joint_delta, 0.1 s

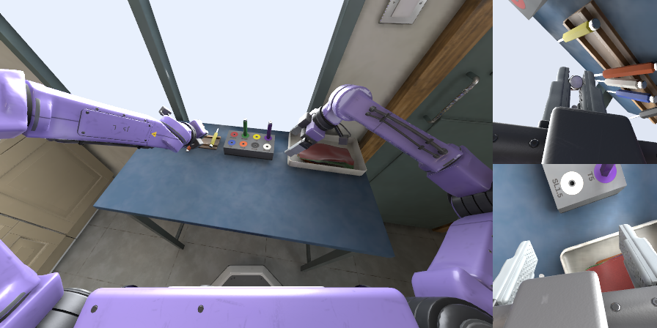R joints 89 57 102 104 -55 -86 -1, 545 -163 109, 23 44 -87, 94 -32 9, 93. L joints 153 17 19 118 -121 -24 -26, 593 167 101, 75 -11 -66, -27 85 -45, 14. Torso joints 609. Base. Head 0 52. Camera 125 0 517, 62 0 -79, 0 -100 0

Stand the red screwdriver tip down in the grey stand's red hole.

R500500500500500500500500 L517484503491580521530486 B500500500 E499501
